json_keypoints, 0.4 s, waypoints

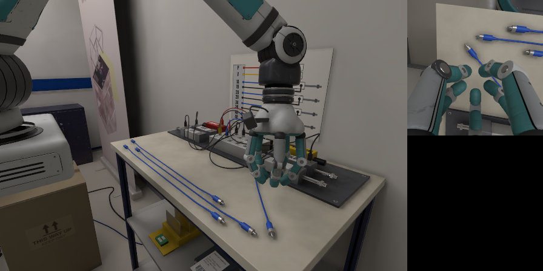R 487 -326 108, -14 -12 -98, 72 67 -18, 28, tips 0 -22 147, 21 -7 147, 13 17 147, -12 18 147, -21 -7 147. Base. Camera 130 -552 324, 59 75 -30, 79 -62 -1
{"arm": {"points": [503.9, -311.7, 225.8, 470.1, -342.3, 112.3, 504.3, -310.4, 103.5], "thumb": [0.0, -22.0, 146.9], "index": [21.1, -7.1, 146.8], "middle": [12.7, 17.2, 146.5], "ring": [-12.5, 18.1, 146.8], "little": [-20.7, -6.6, 147.0]}, "base": [0.0, 0.0, 0.000]}

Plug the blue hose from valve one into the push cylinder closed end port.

{"arm": {"points": [501.2, -314.4, 180.9, 467.7, -348.7, 68.4, 500.1, -315.5, 58.6], "thumb": [0.0, -22.5, 147.1], "index": [21.0, -7.0, 146.8], "middle": [12.4, 16.5, 146.6], "ring": [-12.3, 18.1, 146.9], "little": [-20.6, -6.5, 147.0]}, "base": [0.1, 0.0, 0.000]}
